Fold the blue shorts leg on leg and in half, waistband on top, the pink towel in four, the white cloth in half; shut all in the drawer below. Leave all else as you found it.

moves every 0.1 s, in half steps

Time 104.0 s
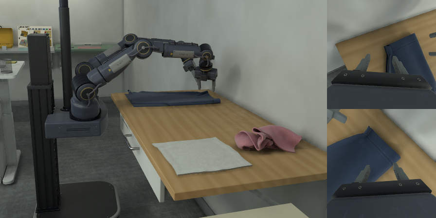C516 R568599692515590540591504458067e480544663 L563598743547584471472483406065e458547775

R547512496513516497500 L519510458515520501500
R538516505510512498500 L518514464511516501500
R530518506507508499500 L516520468504510500500
R523520507504506500500 L515524474503508499500
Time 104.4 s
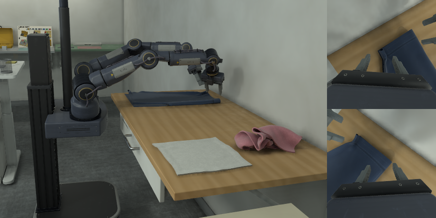C516 R577602692519587545586507450064e487556660 L567601735542586473460490409065e465553765

R516518508503506499500 L511524479503506499500
R507514508503504499500 L508518484501504498500
R504508506503502499500 L505512489
R498504504 L500506496501502498500
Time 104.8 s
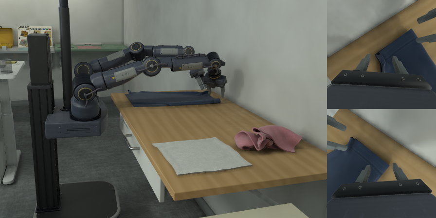C516 R580606694521586546585508448064e490564659 L570605731542586472457492410065e467558761

hold
R496496500
hold
hold
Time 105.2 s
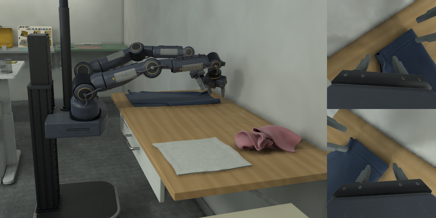C516 R580606694520586546585508448064e490565659 L570606731542586472456493410065e467557761

hold
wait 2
L495498502
hold
hold
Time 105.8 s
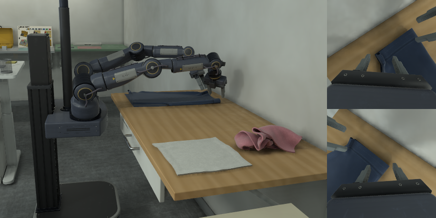C516 R580606694521586546585508448064e490565659 L569606731542586472457493410065e467557762

hold
R494502499 L496502498
R494506499 L496506498
R496510500 L496510500
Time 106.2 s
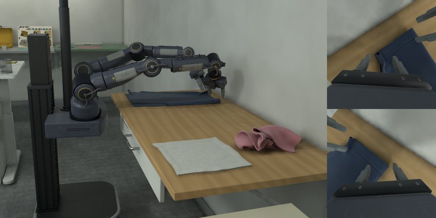C516 R580607694521586546585508448064e490564659 L569607731542586472456492410065e467557762

R495514502 L496514500
R494518499 L496518500
R496518500 L496520498
R496520500 L496518498
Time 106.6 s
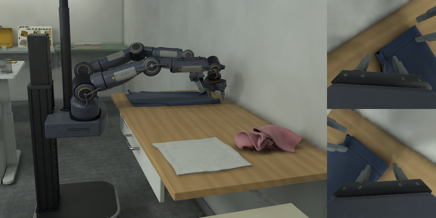C516 R580611694521586546585508448064e490563660 L569611731542586472457492410065e467558763

R496520500 L496520498e505516507
R496516500 L496518500
R496516500 L496516500
R496512500 L496510498
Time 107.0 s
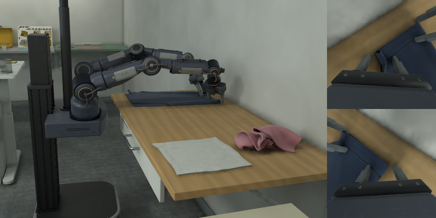C516 R580615694520586546585508448064e489562660 L569615731542586472456492410065e467559765

R496506500 L496506498
R496504498
hold
hold
hold
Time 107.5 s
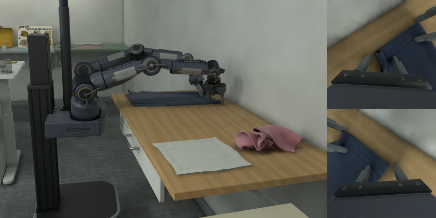C516 R580616694521586546585508448064e489562660 L569615730543586472456493410065e467560765

R495502502500500500497 L496502498500500500497
R492502503 L496502496
R492502503 L494502495
R492502503 L493502492499500502500
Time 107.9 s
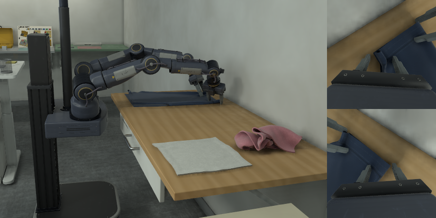C516 R579616695521586547585508448061e489561660 L569615730543586473457493410062e467559765

R492502503500500500497 L493502492
R491502504 L494502490499500502497
R492502503498500499497
R492502503e498500513 L494502490500502500497
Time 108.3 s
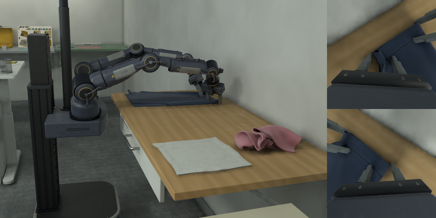C516 R578615695521586547585508448055e488558661 L568615729542586473457493410056e467559765

R492502503499500502497
R491502504 L496500491497500501497
R492502503500500500497 L496500491
R492502503 L495500493500500500497
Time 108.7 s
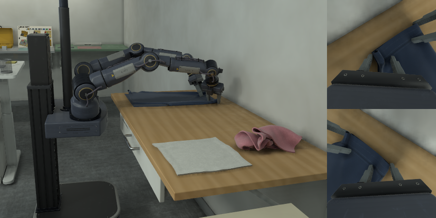C516 R577615696520586547585508447049e487558662 L567615728542586472457492410050e467559765

R492502503498500499497 L495502493
R491502504 L495500493500500500497
R492504503500500500497 L495500493
R492502503 L496500496500500500497
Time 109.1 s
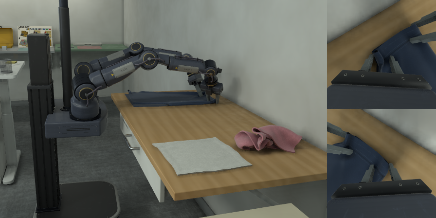C516 R576615696521586547585508447043e486555663 L567615727542586472457492410044e467558765

R492502503500500500497 L496500496
R491504504 L496502496500500500497
R494504504498500499497
L498502499500500500497
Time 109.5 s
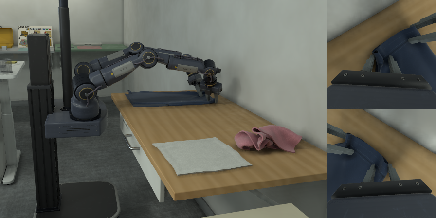C516 R576615697521586546585508447037e485554664 L566615726542586472457492410038e467558765

R497504501499500502497
L497502501500500500497
R498504499500500500497
L499502502503500499497
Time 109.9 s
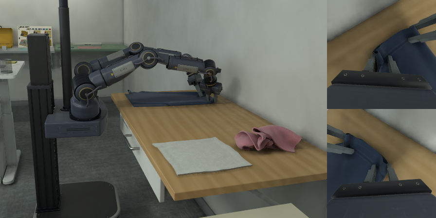C516 R576615697520586547585508447031e486554664 L566615726542586472457491410033e466558765

R498504499498500499497
L499502502500500500497
R498504499498500499497
L499502502502500501497
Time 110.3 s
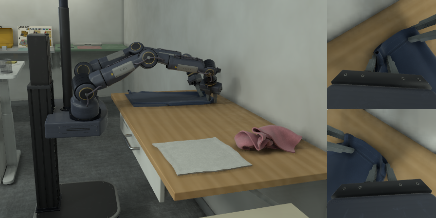C516 R575615697521586546585508448026e486554664 L566615726542586472457492410027e467558765

R498504499500500500497
L497502501500500500497
R499504497498500499497
L498502504501500498497
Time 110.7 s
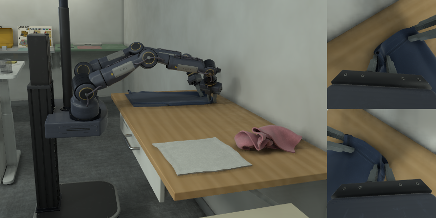C516 R575615697521586547585508448021e486554664 L566615726542586471457491410022e467558765

R498504499498500499497
L499502502502500501497
R499506497499500502497
L499504502502500501497
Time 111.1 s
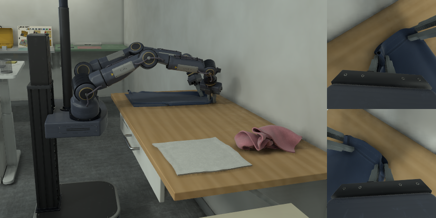C516 R575615697520586547585508448016e486554664 L566615726542586472456492410017e467558764

R499504497500500500497
L498502504500500500497
R499506497498502499497
L500504504501500498497
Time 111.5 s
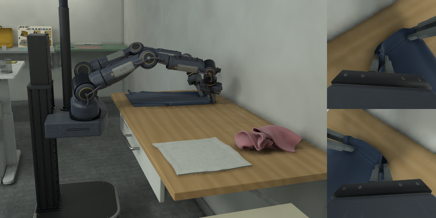C516 R575615697520586547585508448011e486554664 L566615725542586471456491410012e467558765

R499506497498500499497
L500504504502498501497
R500506496
hold
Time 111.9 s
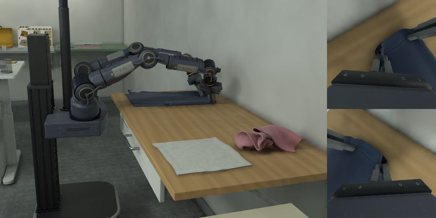C516 R575615697520586547585508448008e486554664 L566615725542586471457491410010e467558764

hold
R500506496497502501497 L499504506502500501497
R499506497 L498504504
R497506496498500499500 L496504503
